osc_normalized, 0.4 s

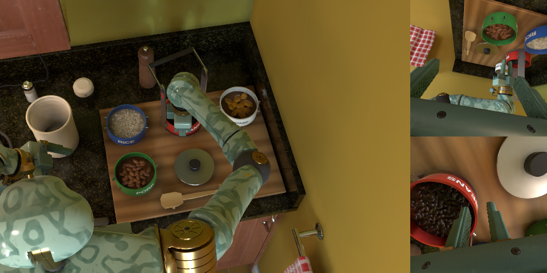R 505 -313 78, 0 -1 -100, -98 17 0, 25. L 326 0 256, 3 -71 -70, 100 4 1, 110. Base. Camera -253 -162 1489, 45 -13 -88, -18 -98 5

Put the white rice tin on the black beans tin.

[-0.283, 0.228, 0.078, 0.011, -0.009, -0.150, 0.37, 0.000, 0.000, 0.000, 0.000, 0.000, 0.000, -1.00, 0.000, 0.000, 0.000]
